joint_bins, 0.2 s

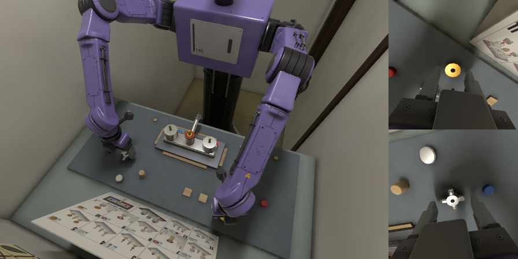R joints 122 15 24 81 -21 -60 41, 579 -201 60, 0 0 -100, 2 -100 0, 69. L joints 112 4 10 55 6 -68 49, 647 233 53, 0 0 -100, 40 -92 0, 50. Torso joints 765. Base. Camera 798 199 744, -50 -22 -83, -38 92 -2

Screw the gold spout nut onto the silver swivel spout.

128 128 128 127 128 128 128 186 120 129 128 121 129 127 128 136 128 128 128 128
